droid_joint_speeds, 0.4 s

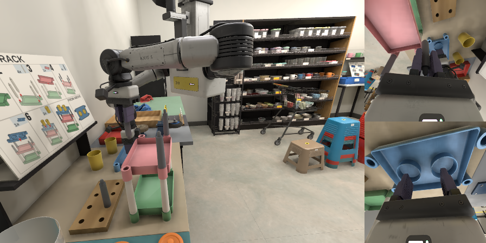R joints 68 17 -93 99 68 -84 120, 447 5 906, 0 1 -100, -60 -80 0, 63. L joints 99 41 -98 104 96 -87 91, 519 186 1117, 1 0 -100, 48 -88 0, 17. Torso joints 402. Base. Camera 711 714 1280, -60 -73 -33, -76 65 -4

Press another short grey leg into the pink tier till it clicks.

[0.00, 0.00, 0.00, 0.00, 0.00, 0.00, 0.00, 0.34, 0.02, 0.10, 0.01, 0.38, -0.01, 0.01, 0.28, 0.91, 0.000, 0.000, 0.000, 0.000]
